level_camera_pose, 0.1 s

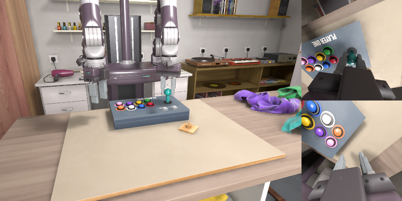R -200 249 709, 0 100 0, -37 0 -93, 45. L 74 249 781, 0 100 0, 97 0 -24, 31. Base. Camera 353, 0 34 94, 100 0 0
R450562427500600500463500407045 L518562445500600500597500476031 B500500500

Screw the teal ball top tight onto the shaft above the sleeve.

L518562445500600500590500457026
